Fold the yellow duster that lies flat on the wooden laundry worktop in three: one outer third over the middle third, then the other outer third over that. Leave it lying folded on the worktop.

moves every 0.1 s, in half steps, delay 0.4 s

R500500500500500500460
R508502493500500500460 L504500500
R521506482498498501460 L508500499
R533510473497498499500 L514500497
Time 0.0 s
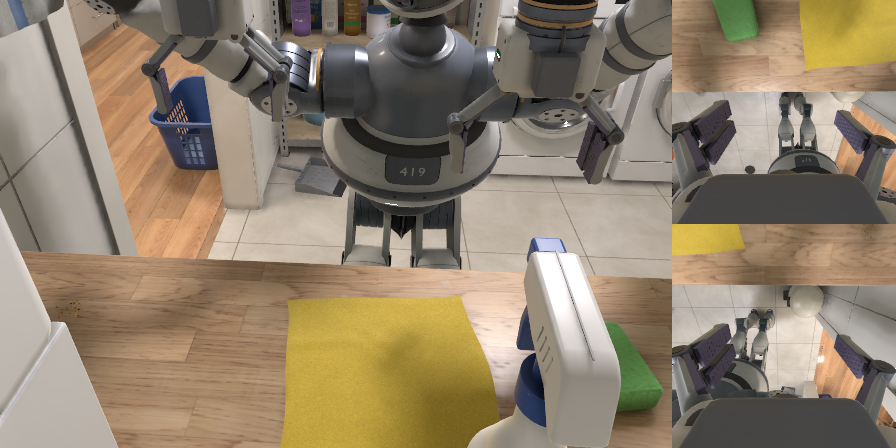C537 R467566395500600500400500508120e427539440 L547573372500600500400500507120e602535407

R540512468497498499460 L516500498
R545514466497498499460 L517500500
R549516461496498500460 L519500499
R557518453495498498460 L523500498
R564522449495498498480e545498454 L525500497
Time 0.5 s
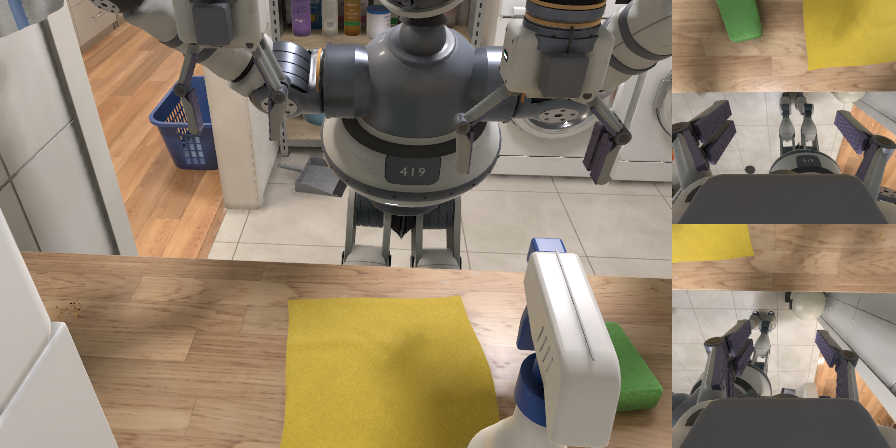C537 R474568390500600499400500506080e431538436 L550573372500600500400500507120e604536408

R571526444495496498500 L526500497
R576530440 L528500496
R581534436495496498500 L531500497
R582536434 L532500499
R582536434493496498500e577518448 L532500499
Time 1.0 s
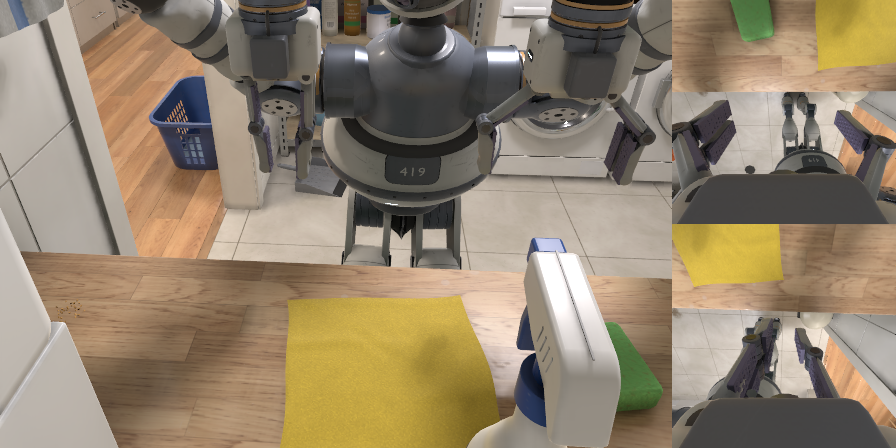C537 R490573378501600496400501504028e443536425 L556573372500600500400500507120e609536409

R581536436e576526453 L533500496
R578536439495496498500 L533500496
R572534441493498498500 L531500497e520510501
R565534446493498498500 L529500498
R557532453495496498500 L527500499
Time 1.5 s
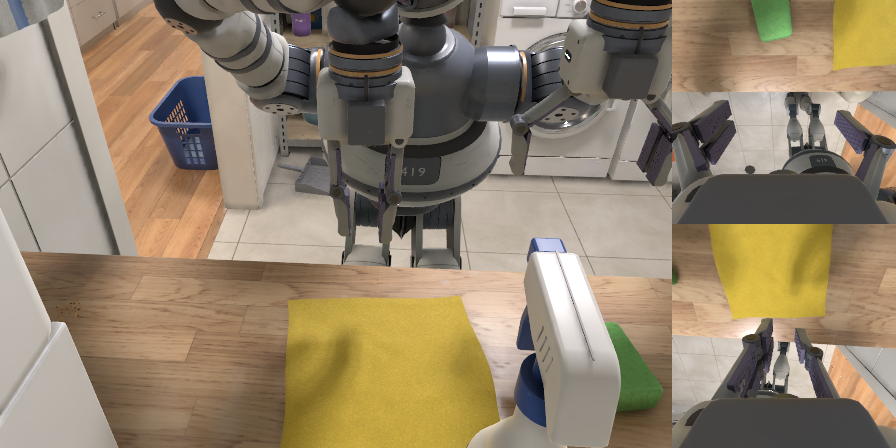C537 R511583361501600494400501501028e464540411 L564573371500600500400500507120e615537411

R551528460495496498500 L525500497
R544526464493498498500 L521500499
R537524467 L519500499
R532524471496498500500 L516500498
R523520481 L516500498
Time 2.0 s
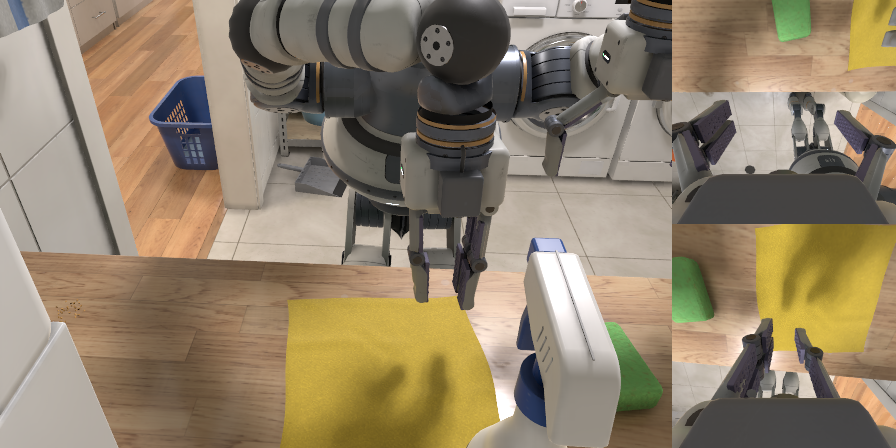C537 R528591348503600491400503498028e485548404 L572573370500600500400500508120e620539412

R510516492 L515500499
R501508497 L508498499
hold
L500500500
hold
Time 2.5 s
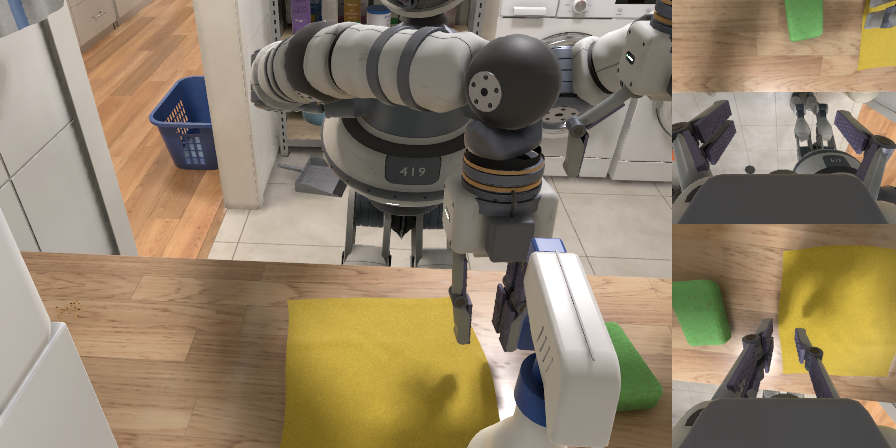C537 R535597342503599488400503497028e496555403 L577573370500600500400500507120e623540413

hold
R501512502
R502528506503500501500
R503532508
R501524504
R500514500
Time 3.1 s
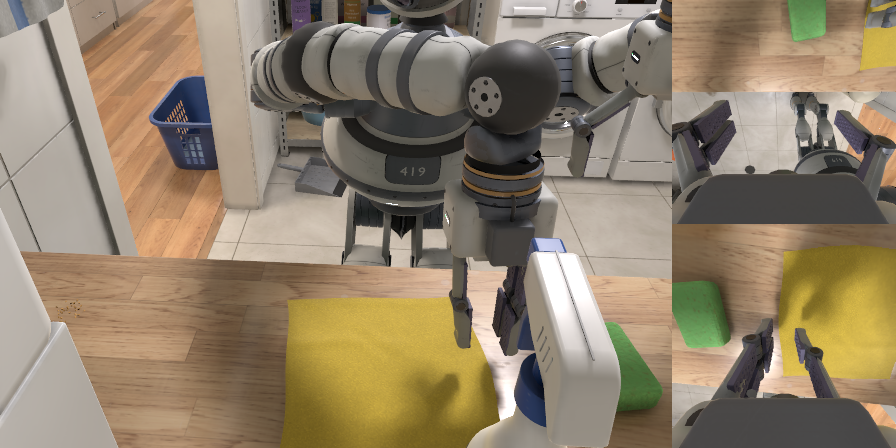C537 R535598342503599488400503497028e494555403 L577573370500600500400500507120e623540413

R500512500
R500508500
hold
hold
R500500500
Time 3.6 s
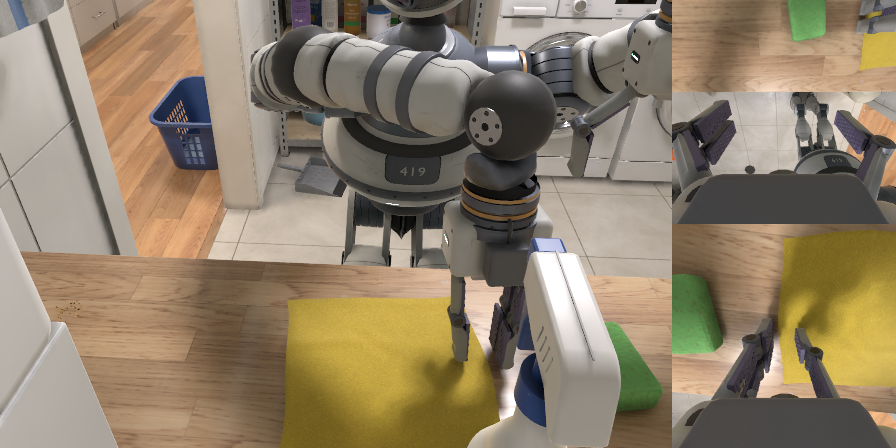C537 R535604343503599489400502497028e492556402 L577573370500600500400500507120e623540413

R500504500
R500508500
hold
hold
R500506500502500499496
hold
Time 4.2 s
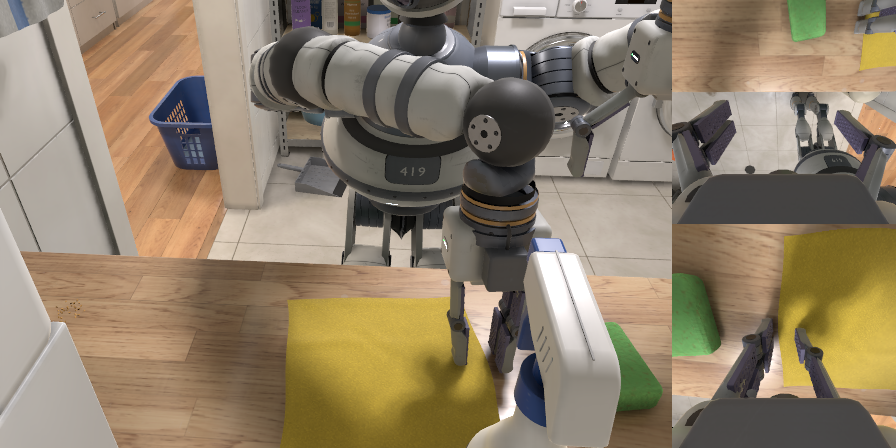C537 R535605343503599489400502497028e492556401 L577573370500600500400500507120e623540413

R501506502500500500491
R500506500
R497506499502500499489
R496504500
R496504500499500498493
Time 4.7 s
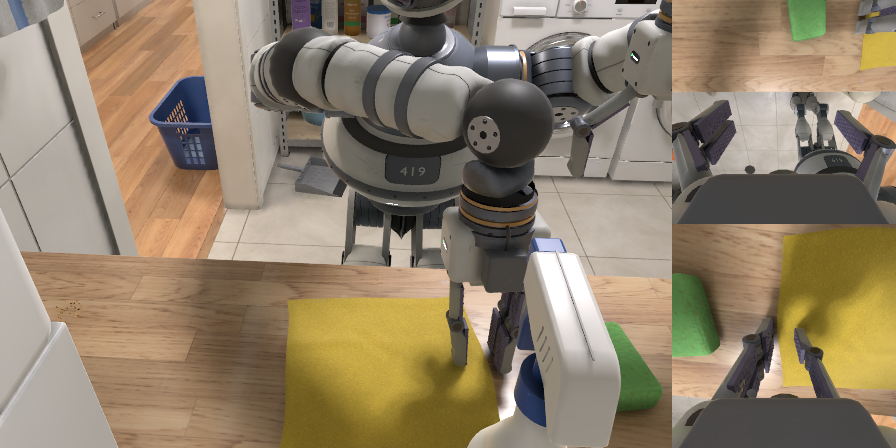C537 R535605343502599489400502497028e492556401 L577573370500600500400500507120e623540413

R497506499499500498493
R502504499501500497495
hold
hold
hold
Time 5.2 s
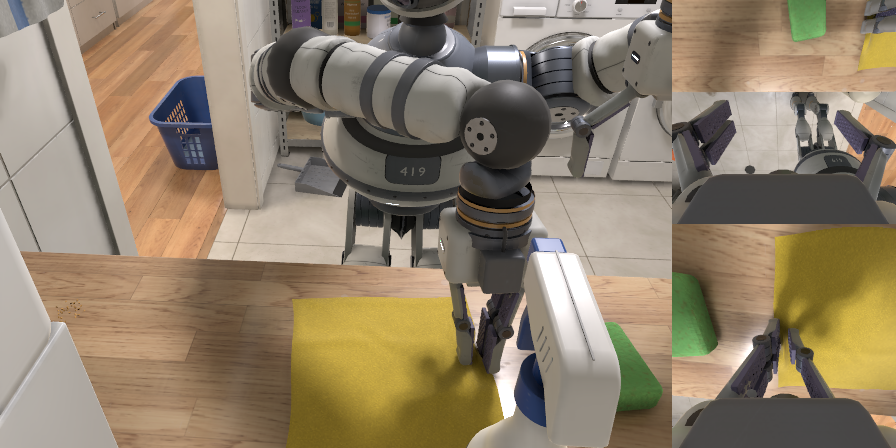C537 R534606343503599489400503497004e490556401 L577573370500600500400500507120e623540413

R502504499
hold
hold
R498500501500498483500e456500491
R496494500501500468500
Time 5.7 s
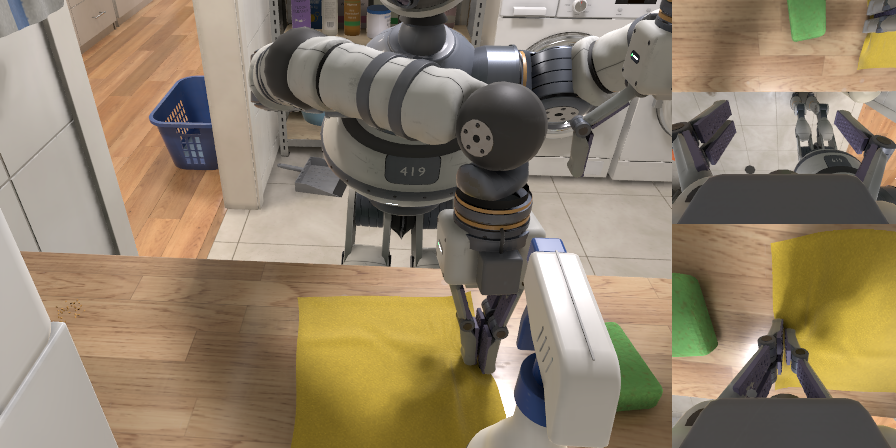C537 R535606343504599490400503497002e491556401 L577573370500600500400500507120e623540413

R489490500500500460500
R485488499500500460500
R481490501502500459500
R477492500502500459500
R472496500502500459500
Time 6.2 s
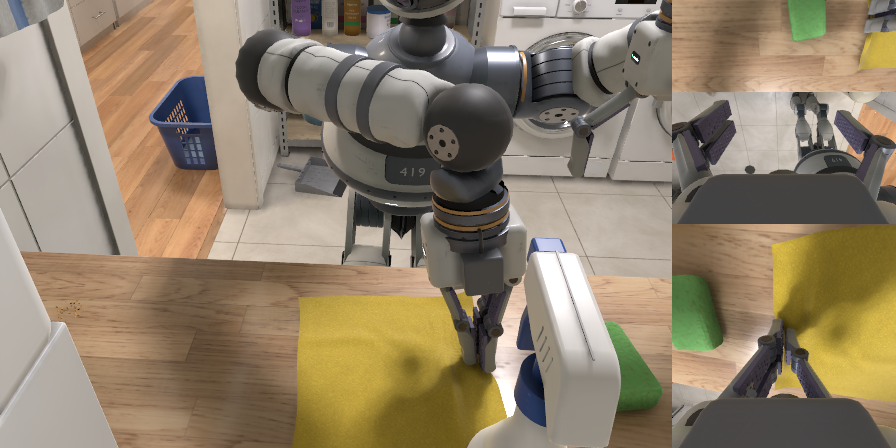C537 R534605343522597490402521497002e478556400 L577573370500600500400500507120e623540413

R466498500502500459500e415546508 Le500500500
R461500497503498461500e421554512
R454500498503498461500e427556516
R448502498501500461500
R444502499500500466500
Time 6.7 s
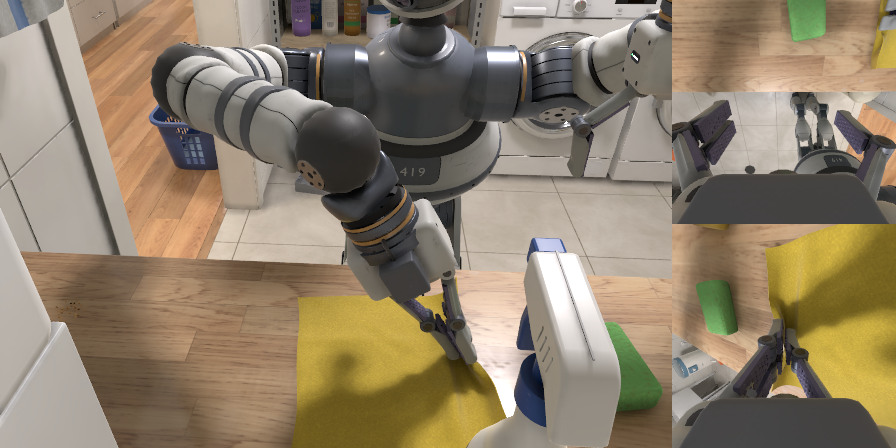C537 R527603343556582490417556497002e454562401 L577573370500600500400500507120e623540413

R442504500501500478500
R444500499
R451498499
R461498499
R478500498
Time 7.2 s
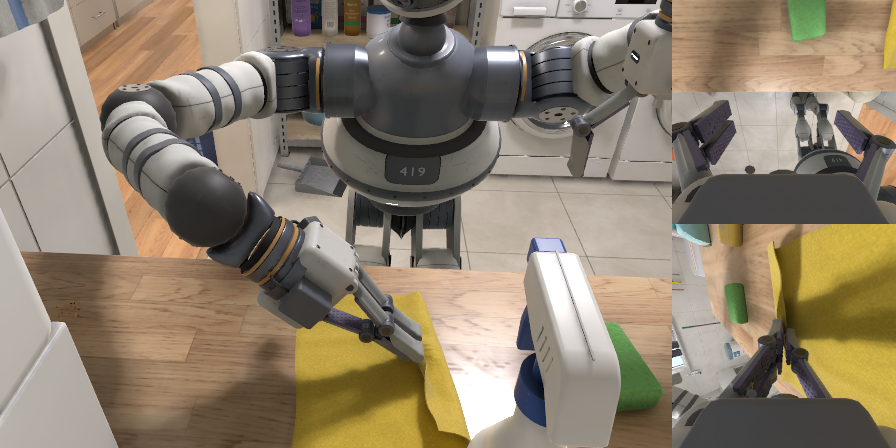C537 R513603342578561491438579498002e436575407 L577573370500600500400500507120e623540413

hold
hold
hold
hold
R501500502502500499512
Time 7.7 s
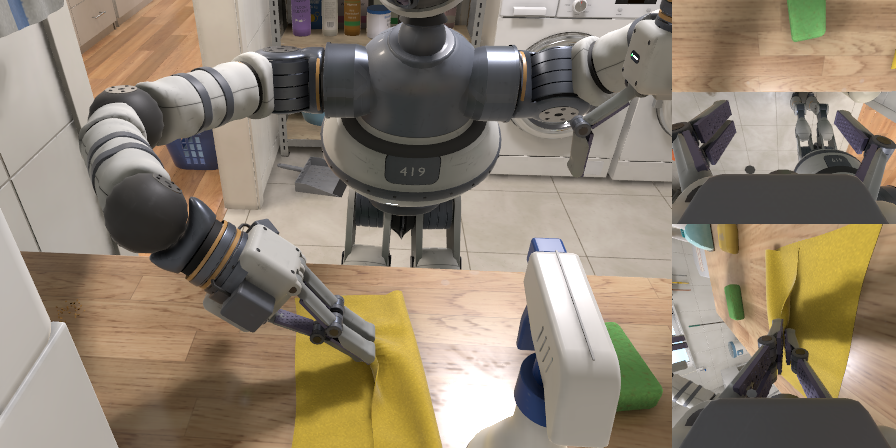C537 R504603342579561491438579498002e433575409 L577573370500600500400500507120e623540413

hold
hold
hold
hold
hold
R499498498494496507500
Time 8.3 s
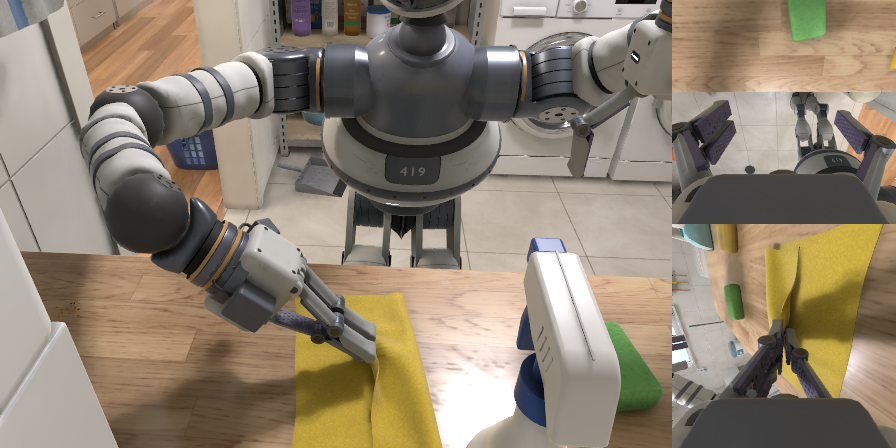C537 R504603342579561492438579498006e434575409 L577573370500600500400500507120e623540413

R497494499479486525500
R498490501468476540514
R496486501463468545500e525460493
R496488501463462545500
R494488500462454546500
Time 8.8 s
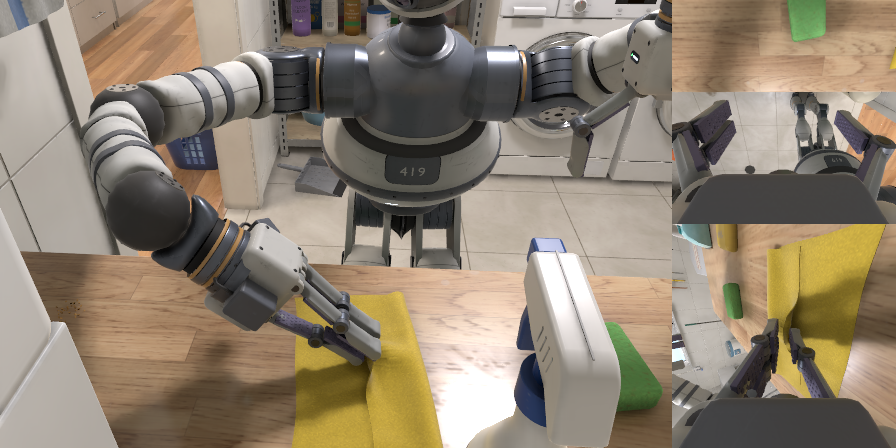C537 R504602342574566491433573490014e435573408 L577573370500600500400500507120e623540413

R492486501459444545500
R487484500459432545500
R485484499462422546500
R485482499463414545500e528478494
R483482500467408544500e523488494
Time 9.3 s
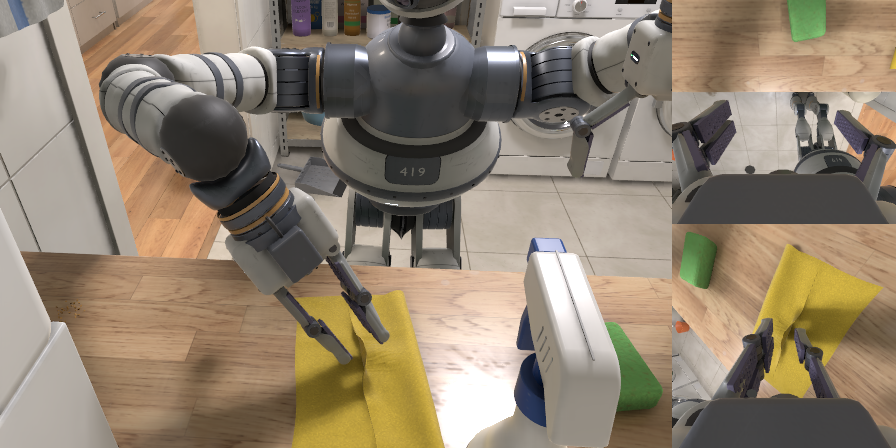C537 R503599342546588486425530441028e442563407 L577573370500600500400500507120e623540413

R478486499472402545500e521490494
R476494498476400545500
R478494498482398543500
R476498498485402542500
R478500499490408538500e508498497
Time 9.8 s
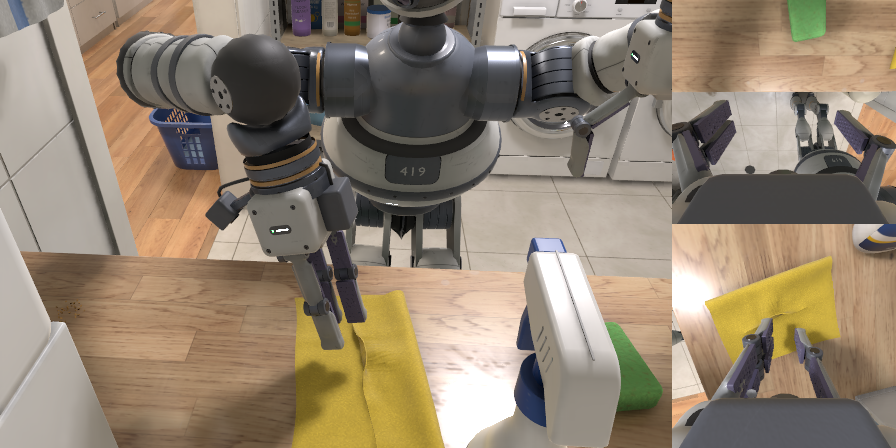C537 R498594342521596482493483402028e448557405 L577573370500600500400500507120e623540413

R480502499493416534500e505502496
R482506498497424531500e504498499
R485510499500432528500e503504497
R489510500501440525500
R492512501501448521500
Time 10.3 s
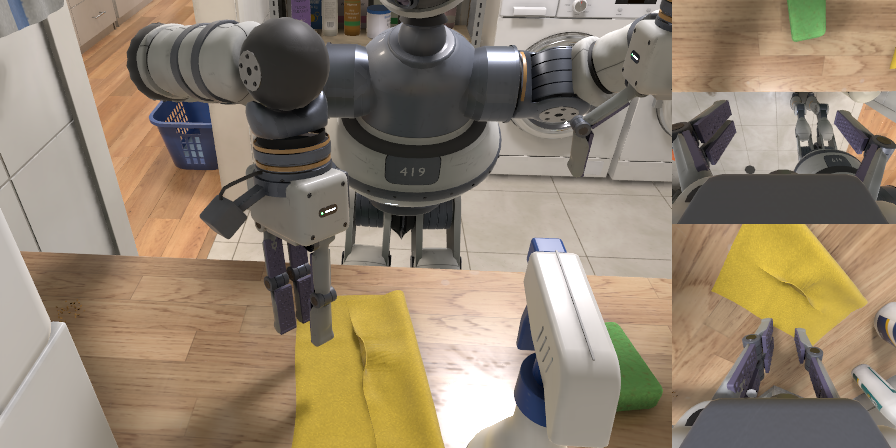C537 R492594341502598479576485437028e451556405 L577573370500600500400500507120e623540413

R494510500502454516500
R496514500504464511500
R497514499502482506500
R500510500
hold
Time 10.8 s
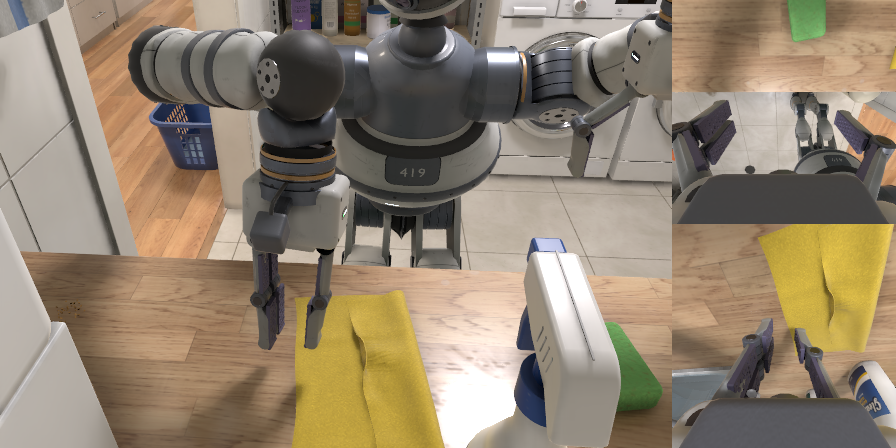C537 R489597341492597478599505486028e451556405 L577573370500600500400500507120e623540413

hold
R512504491498492501500
R520510484496484501500
R516518486498488501500
R507522495
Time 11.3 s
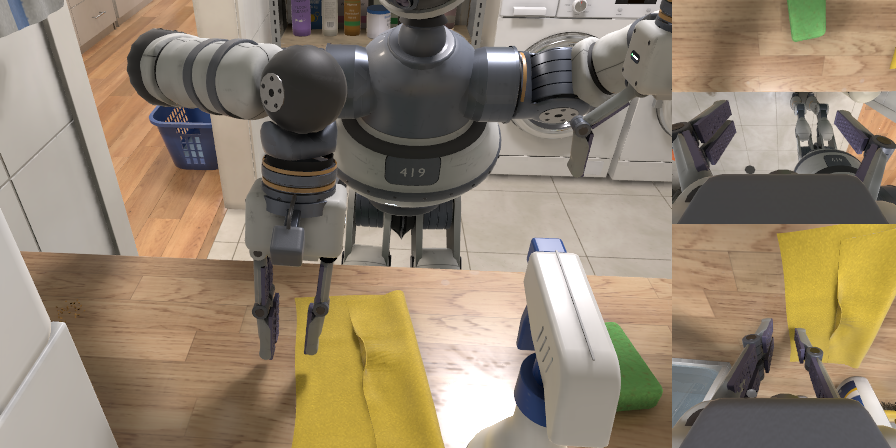C537 R489599341491597478600507494028e451557405 L577573370500600500400500507120e623541413

R500524500
R498520501498500501496
R500514500
R502508499500500500491
R502506499
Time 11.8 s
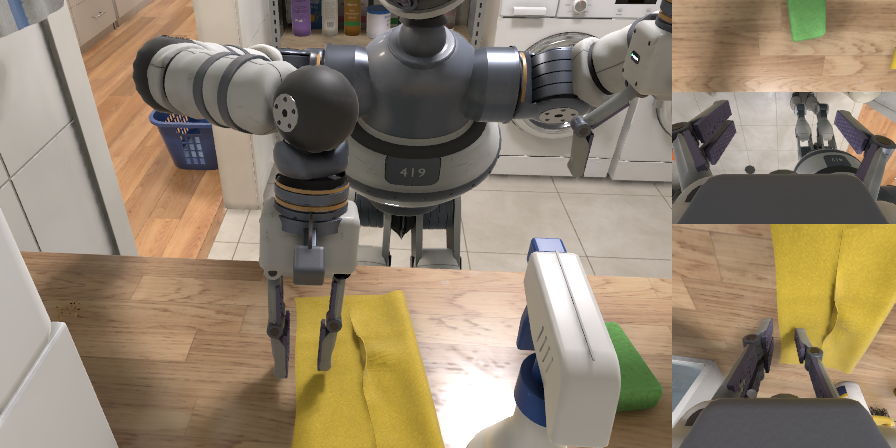C537 R492603339493597476600508502028e452559403 L577573370500600500400500507120e623541413

R504506499501500502491
R504504500
R506504500500502504493e509504495
R502504499500502506493e509506495
R499504498500502504495
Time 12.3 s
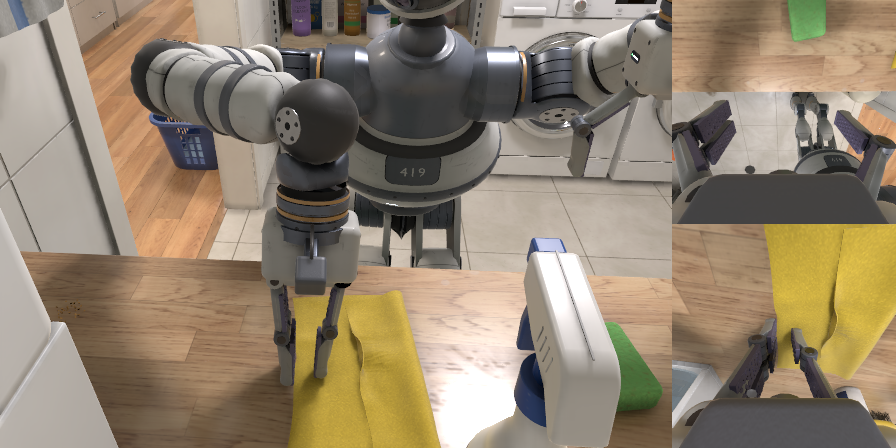C537 R492605339492597476600509502014e452559403 L577573370500600500400500507120e623541413

hold
hold
R499504498
hold
R499504498501500504500
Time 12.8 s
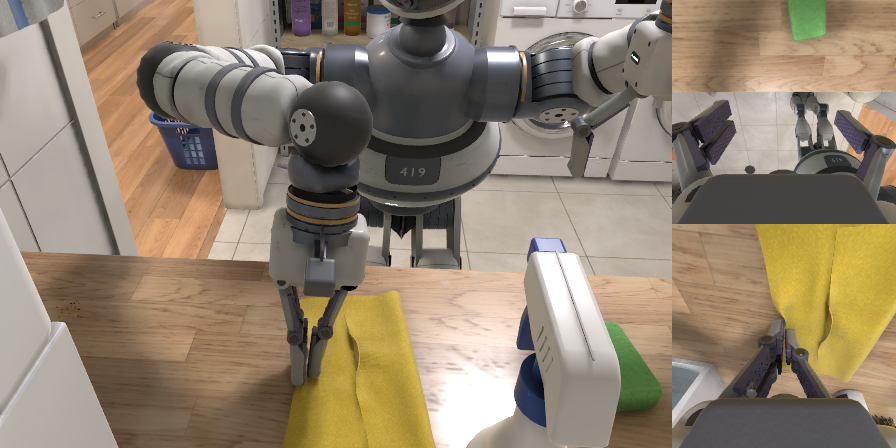C537 R492605339488596475599512501001e454560402 L577573370500600500400500507120e623540413

R502498499500500517500
R506494500498500530500
R513488500497500537500
R522486501498500541500
R529490502500500540500
R535494502497500539500e595490497
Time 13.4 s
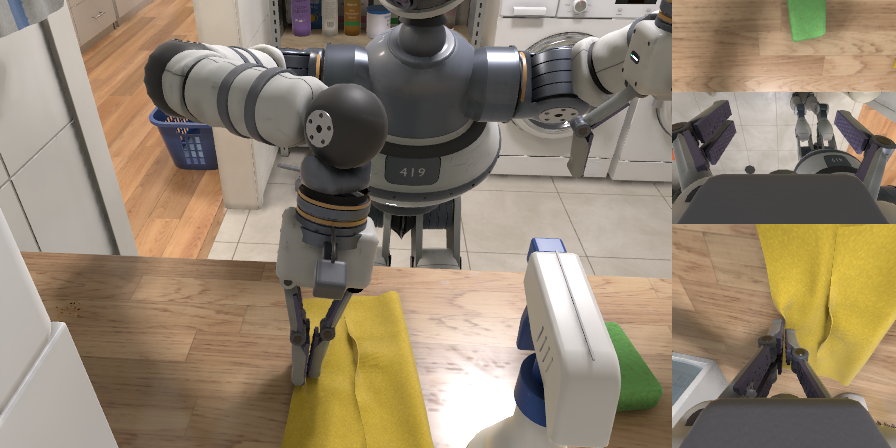C537 R493605339478594475597523501001e459558401 L577573370500600500400500507120e623540413

R543496501497500539500e608494505
R551496500499500539500e617512510
R554498501498498530500
R552498502497498520500
R548494502498500501500
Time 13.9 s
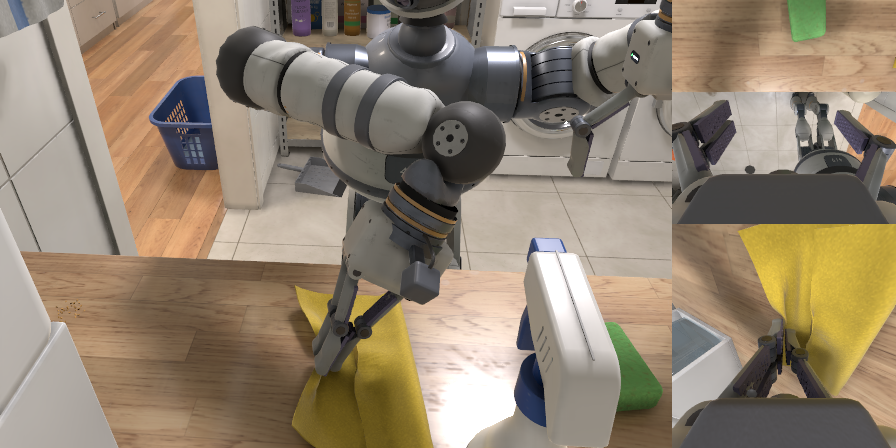C537 R501603339445579474582557500001e484555400 L577573370500600500400500507120e623540413

R546494502500500483500e524514502
R539496501502498476500
R530496500500500477500
R519496499501500485500
R506500500500500494500
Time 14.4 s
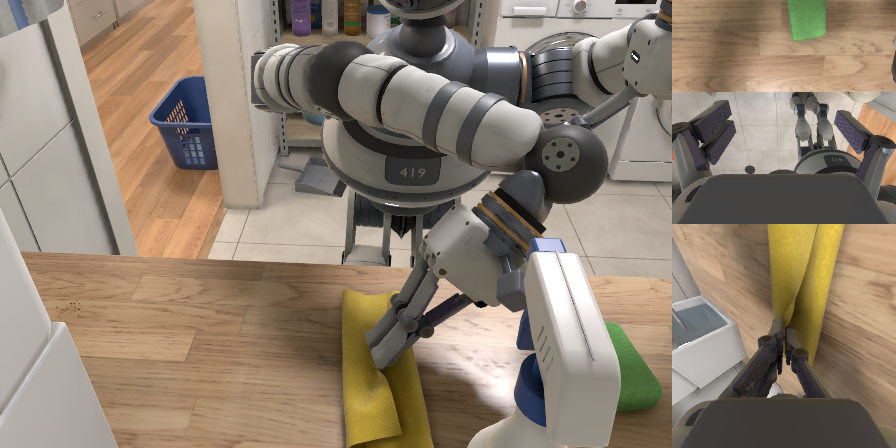C537 R515601340438574474576565500001e503561403 L577573370500600500400500507120e623541413

hold
hold
hold
R500500500500500500512
hold
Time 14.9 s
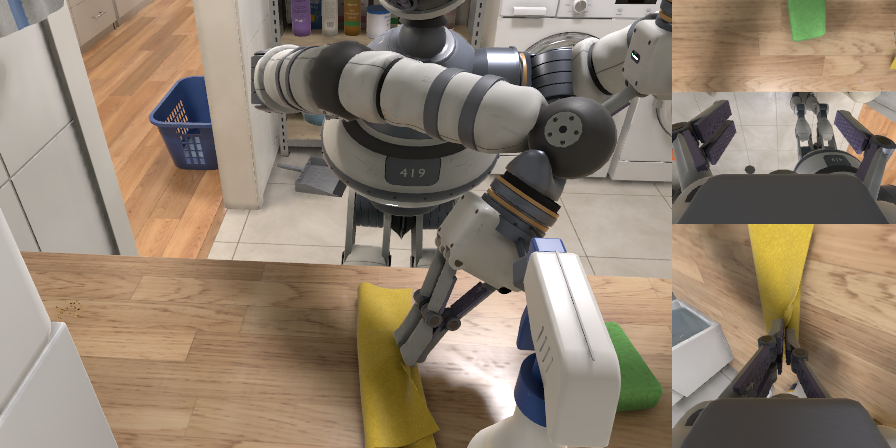C537 R519601340446580474583555500001e502560403 L577573370500600500400500507120e623541413

hold
hold
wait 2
R503488501500500496500
R513458506501502485500
R517432513499504475540
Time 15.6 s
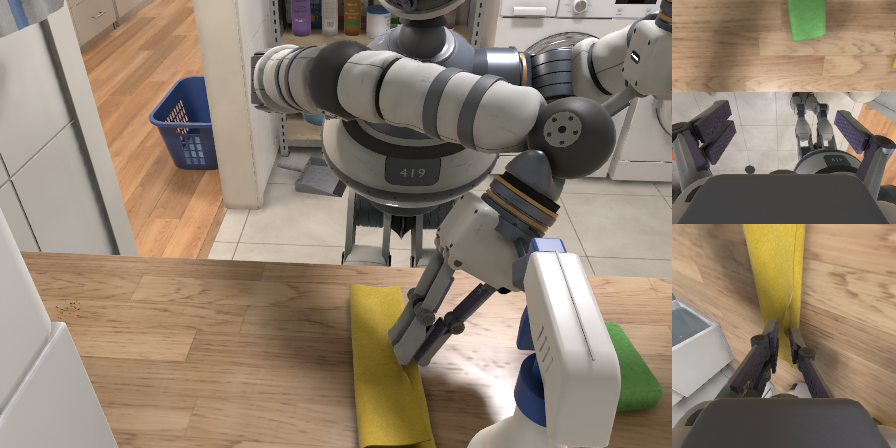C537 R519601340446580474583555500014e502560403 L577573370500600500400500507120e623541413

R515418524499504468540
R507420531500506466540
R499436532500506466540
R494458525502504471540
R495482515503502486540
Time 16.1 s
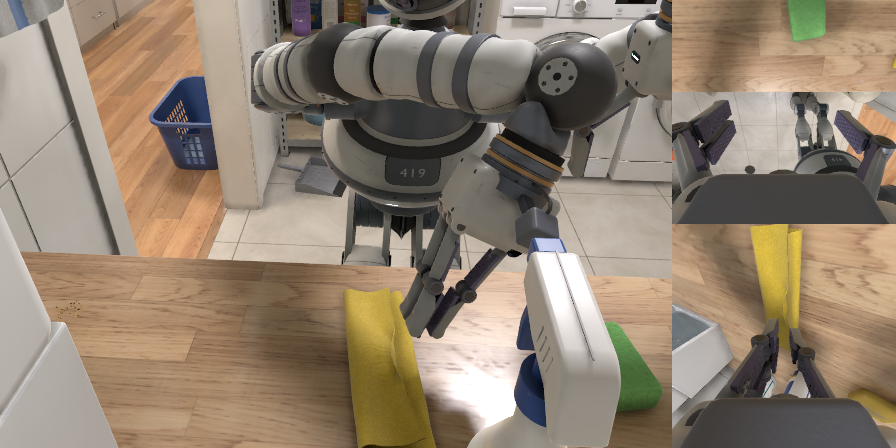C537 R522588343460588474591541498014e500553405 L577573370500600500400500507120e623541413

R498496505501502497540
R500502500500500500540
R500500500500500500533
hold
R500500500
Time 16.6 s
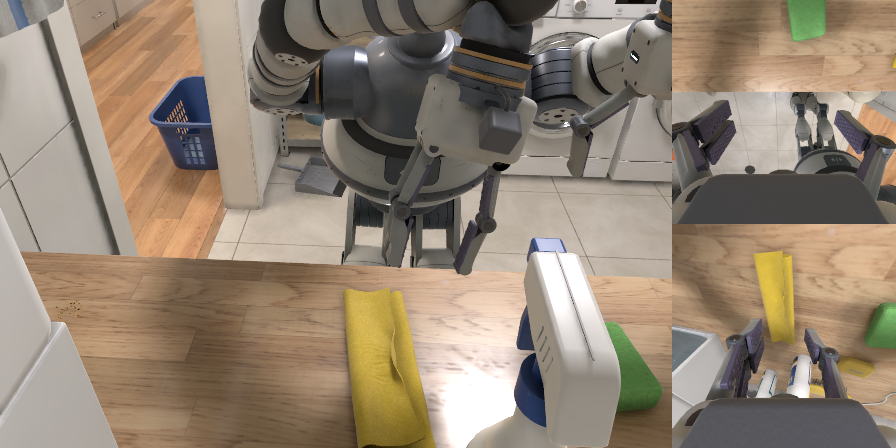C537 R522578348476594476597523495067e489545407 L577573370500600500400500507120e623541413

hold
hold
hold
hold
hold
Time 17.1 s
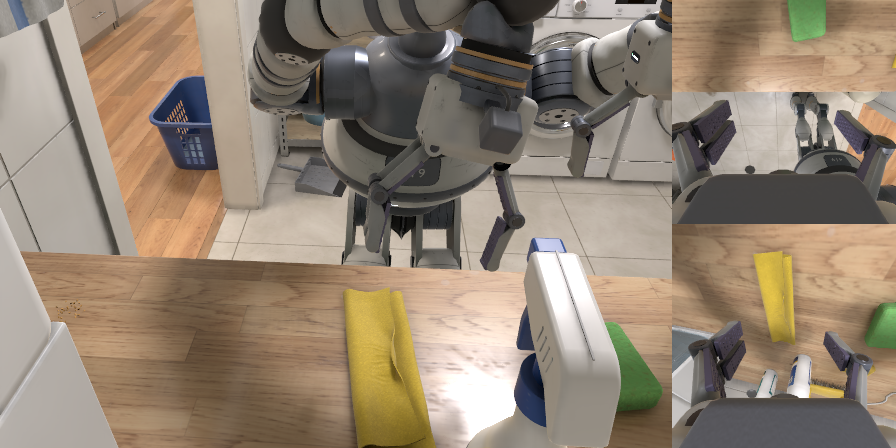C537 R521578348476594476597523495099e489545407 L577573370500600500400500507120e623541413

hold
hold
hold
hold
hold
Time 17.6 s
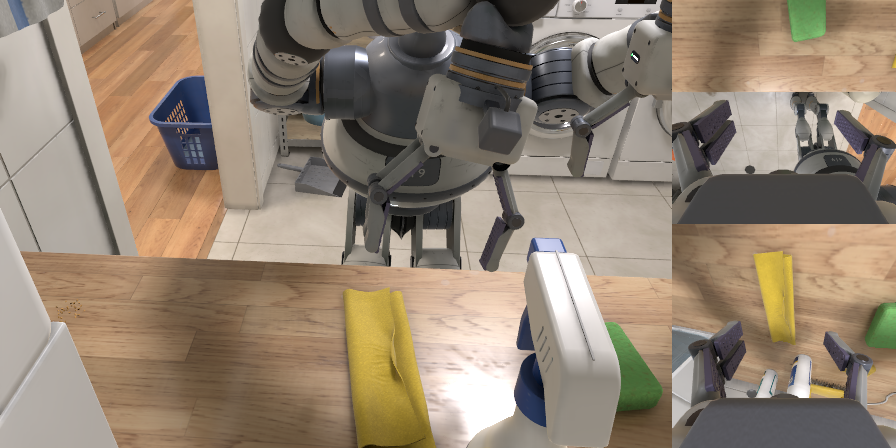C537 R521578348476594476597523495099e489545407 L577573370500600500400500507120e623541413

done
